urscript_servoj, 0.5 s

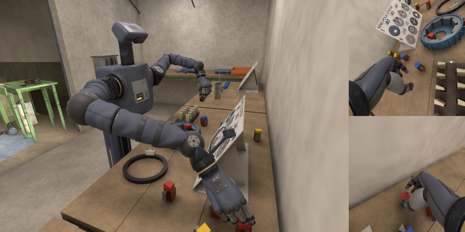R joints 98 51 -117 75 55 -41 108, 727 -402 95, 40 29 -87, 63 -77 4, 19, tips 15 23 124, 15 71 125, 6 44 74, -10 40 66, -22 39 60. L joints 49 111 -50 131 120 -48 -31, 352 347 169, 1 -1 -100, -69 72 -1, 18, tips 15 -24 124, 15 -70 125, 7 -43 74, -10 -40 66, -21 -39 59. Torso joints 624. Base. Camera 741 -792 505, -44 82 -36, 89 46 -4
servoj([1.7127, 0.8970, -2.0392, 1.3088, 0.9591, -0.7124, 1.8905]) # right
rq_move(204) # right
set_thumb([0.015, 0.023, 0.124]) # right
set_index([0.015, 0.071, 0.125]) # right
set_middle([0.006, 0.044, 0.074]) # right
set_ring([-0.010, 0.040, 0.066]) # right
set_little([-0.022, 0.039, 0.060]) # right
servoj([0.8532, 1.9455, -0.8724, 2.2777, 2.0904, -0.8325, -0.5430]) # left
rq_move(208) # left
set_thumb([0.015, -0.024, 0.124]) # left
set_index([0.015, -0.070, 0.125]) # left
set_middle([0.007, -0.043, 0.074]) # left
set_ring([-0.010, -0.040, 0.066]) # left
set_little([-0.021, -0.039, 0.059]) # left
set_torso([0.624])
set_base([0.000, 0.000, 0.0000])

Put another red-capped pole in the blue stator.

servoj([1.6562, 0.8793, -2.0285, 1.3039, 0.8738, -0.7351, 2.0081]) # right
rq_move(221) # right
set_thumb([0.015, 0.028, 0.124]) # right
set_index([0.014, 0.067, 0.125]) # right
set_middle([0.006, 0.043, 0.074]) # right
set_ring([-0.010, 0.040, 0.065]) # right
set_little([-0.021, 0.039, 0.060]) # right
servoj([0.8514, 1.9433, -0.8689, 2.2789, 2.0865, -0.8363, -0.5404]) # left
rq_move(207) # left
set_ring([-0.010, -0.040, 0.065]) # left
set_little([-0.022, -0.040, 0.058]) # left
set_base([0.000, 0.000, 0.0004])
